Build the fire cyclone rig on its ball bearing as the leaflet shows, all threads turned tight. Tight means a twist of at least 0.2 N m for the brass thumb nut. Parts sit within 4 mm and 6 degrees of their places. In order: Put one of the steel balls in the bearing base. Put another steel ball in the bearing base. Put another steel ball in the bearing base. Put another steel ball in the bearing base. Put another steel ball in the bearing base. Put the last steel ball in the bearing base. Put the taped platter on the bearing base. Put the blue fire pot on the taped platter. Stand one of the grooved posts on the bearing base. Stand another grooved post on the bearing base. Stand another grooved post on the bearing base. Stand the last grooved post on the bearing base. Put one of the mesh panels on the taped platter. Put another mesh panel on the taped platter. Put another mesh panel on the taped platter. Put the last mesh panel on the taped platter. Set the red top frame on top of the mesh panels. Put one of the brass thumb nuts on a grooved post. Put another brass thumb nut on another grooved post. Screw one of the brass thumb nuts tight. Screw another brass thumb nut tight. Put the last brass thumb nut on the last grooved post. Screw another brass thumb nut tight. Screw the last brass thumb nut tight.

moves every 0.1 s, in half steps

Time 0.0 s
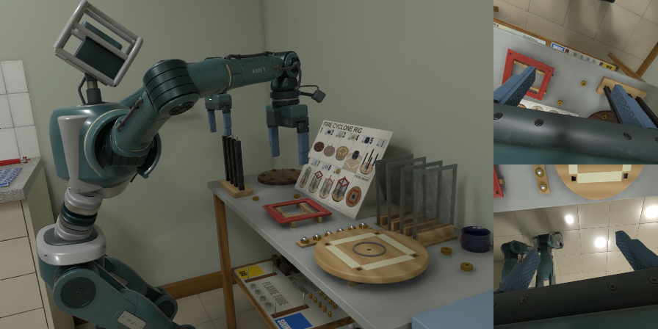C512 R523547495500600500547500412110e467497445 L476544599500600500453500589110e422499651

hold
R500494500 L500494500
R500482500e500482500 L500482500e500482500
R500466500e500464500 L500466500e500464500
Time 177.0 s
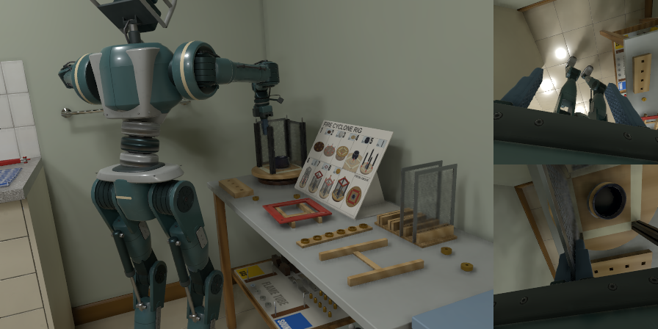C512 R518568716505600501535499407003e520499642 L390515708500600500599500486091e319486698

R500516500500500500513
hold
hold
hold
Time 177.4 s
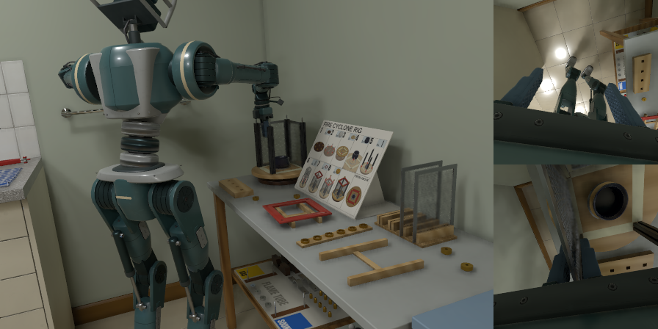C512 R518570716505600501535499407016e520500642 L390515708500600500599500486091e319486698

R499496498
R499474498
R500446500
R500416500e508454500
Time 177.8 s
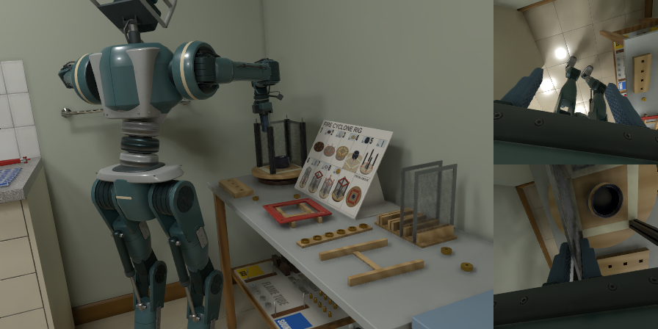C512 R518562716505600501535499407016e521498641 L390515708500600500599500486091e319486698

R500402500e508446498
R500414500
R499438498
R500468500
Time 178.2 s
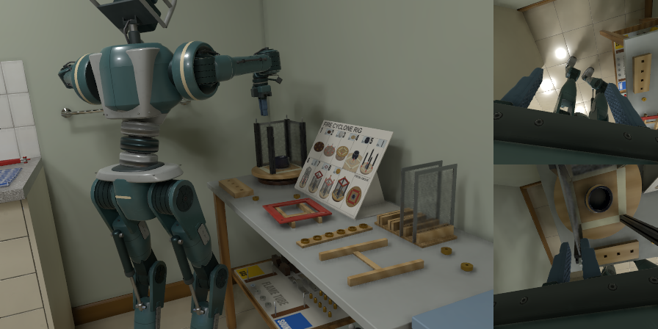C512 R518545716505600501535499406016e522488640 L390515708500600500599500486091e319486698

hold
hold
hold
hold
B496496497
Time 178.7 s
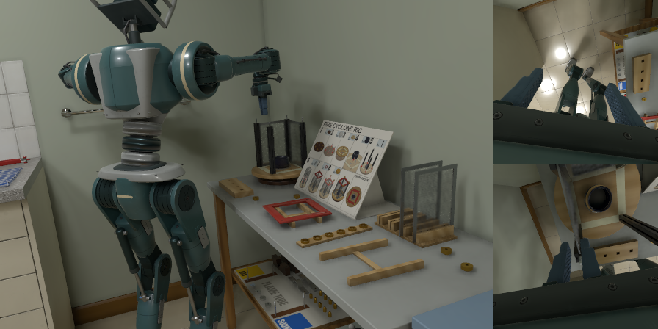C512 R518545716505600501535499406016e522488641 L390515708500600500599500486091e319486698

B489488492
B481480487
B476474484
B473471482
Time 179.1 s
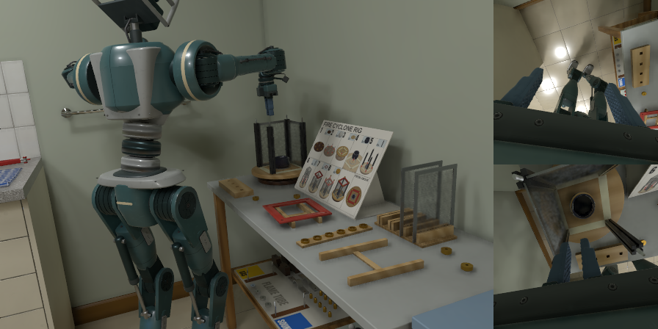C512 R526545703505600501532499405016e527488627 L397515699500600500598500482091e327486692

B473471482
B476475484
R498500501 B481480488
B489488493
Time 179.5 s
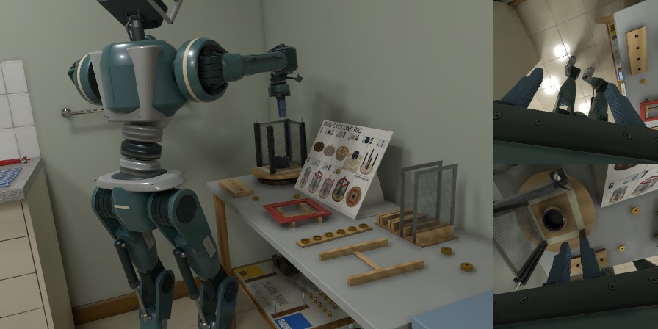C512 R536545682505600501527499404016e534488607 L408515685500600500597500477091e337486681

hold
hold
hold
hold
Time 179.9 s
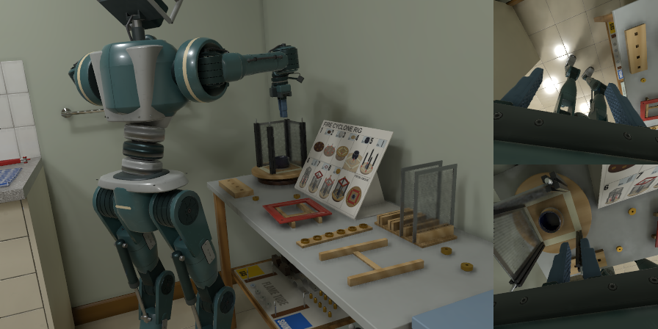C512 R536545681505600500527499404016e534488605 L408515685500600500597500477091e337486680

hold
hold
hold
R506488484
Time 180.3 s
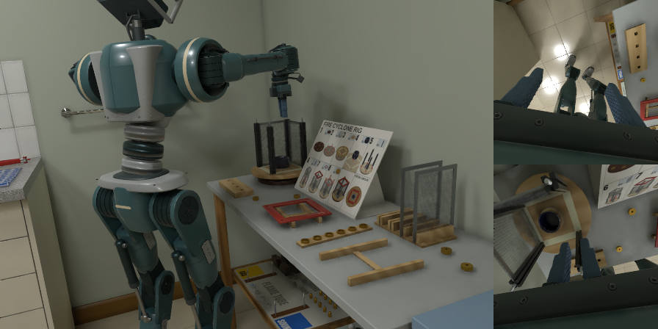C512 R537545681505600500527499404016e534488605 L408515684500600500597500477091e337486680

R515478465
R530486436
R538502413499498502503
R543510401
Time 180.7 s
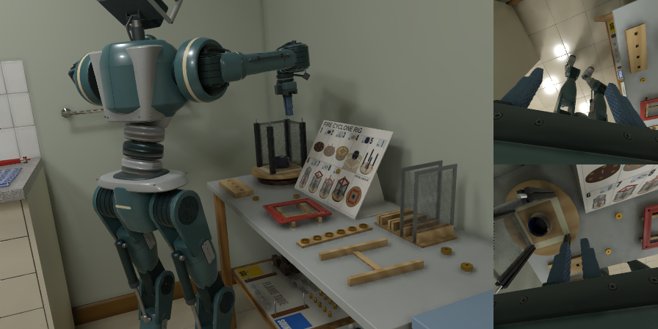C512 R542543668505600500528499404016e543487592 L408515684500600500597500477091e337486680

R543512401e542502405
R543512403500498500500e534502405
R543512401e526502401
R543512401499498502500
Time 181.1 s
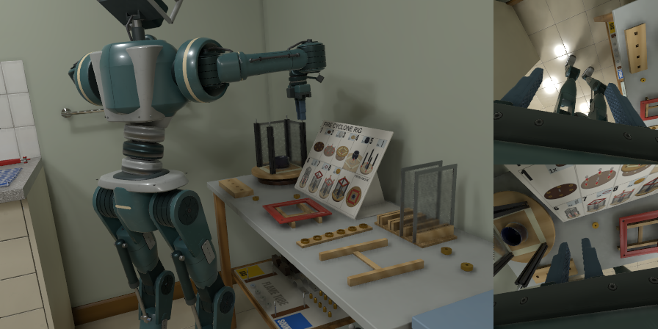C512 R552545646505600501529499404019e551488570 L408515684500600500597500477091e337486680

R543512403
R543512401499498502500
R543512401
R545512400498498501500
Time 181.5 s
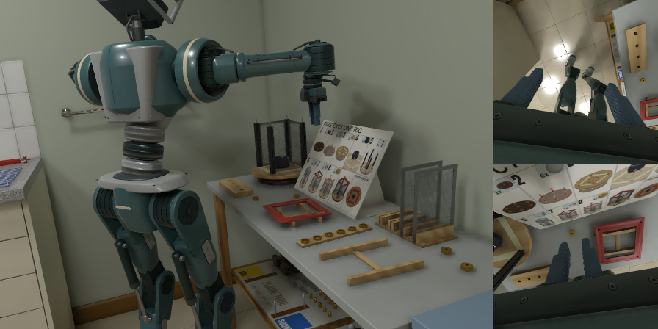C512 R562548625503600501530500405019e553490549 L409515684500600500597500477091e337486680

R543512403498498501503
R543512403
R543510403
R543510403500498500500
